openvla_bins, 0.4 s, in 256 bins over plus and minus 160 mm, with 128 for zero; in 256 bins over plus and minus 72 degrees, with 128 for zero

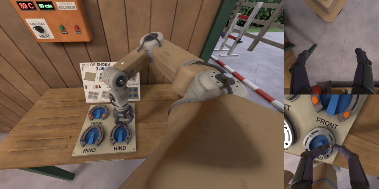R -93 162 582, 0 71 70, 92 -27 27, 9, tips 0 -15 145, 0 10 146. L -415 494 226, -1 72 70, 10 70 -71, 126, tips 0 74 147, 0 -73 147. Base. Head -56 44. Camera 609, 0 -72 -70

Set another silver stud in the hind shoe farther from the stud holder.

56 156 100 129 73 73 0 128 128 128 128 128 128 128 128 128 128 128 128 255 128 128 128 128 128 128 128 128 128 128 128
